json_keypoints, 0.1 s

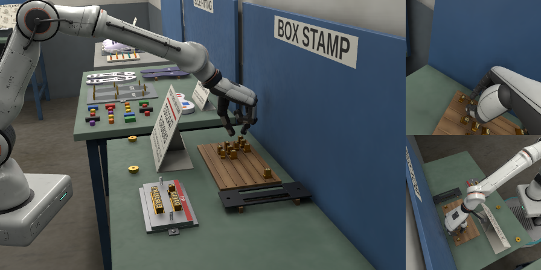R 700 316 71, 0 10 -99, 94 35 4, 6, tips 21 47 176, 22 85 179, 8 62 105, -14 57 93, -30 56 84. Base. Camera 810 -1025 563, -15 92 -35, 99 15 -4
{"arm": {"points": [700.0, 304.5, 190.0, 688.4, 312.0, 70.1, 712.4, 320.9, 71.1], "thumb": [21.4, 46.7, 176.2], "index": [22.1, 85.4, 178.5], "middle": [8.5, 61.7, 105.4], "ring": [-14.4, 56.9, 93.4], "little": [-30.5, 55.7, 84.2]}, "base": [0.0, 0.0, 0.000]}

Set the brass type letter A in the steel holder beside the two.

{"arm": {"points": [701.0, 313.0, 188.5, 690.7, 322.7, 68.6, 715.3, 331.8, 70.1], "thumb": [21.5, 46.5, 176.2], "index": [22.6, 85.8, 177.7], "middle": [8.3, 61.5, 105.4], "ring": [-14.5, 56.8, 93.5], "little": [-30.1, 55.8, 83.4]}, "base": [-0.1, -0.2, 0.000]}
